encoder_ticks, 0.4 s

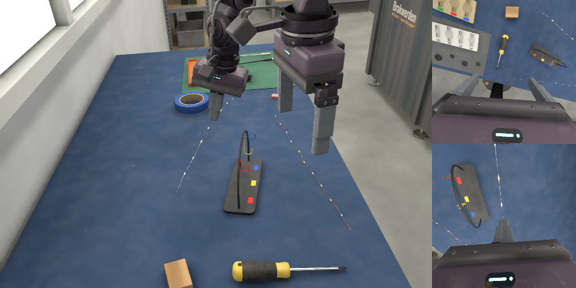R joints 107 53 -120 87 -70 -1 64, 560 -367 1010, 17 -13 -98, 85 -49 21, 0. L joints 143 -11 -140 87 -27 54 -164, 497 -48 1153, 0 0 -100, 0 -100 0, 110. Torso joints 813. Camera 698 374 1428, -15 -82 -55, -97 22 -7
3267,2647,684,3043,1249,2040,2777,0,3676,1923,452,3036,1736,2667,177,110,813

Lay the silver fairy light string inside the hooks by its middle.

3308,2663,661,3312,1240,1796,2962,0,3674,1921,450,3032,1737,2668,176,110,813
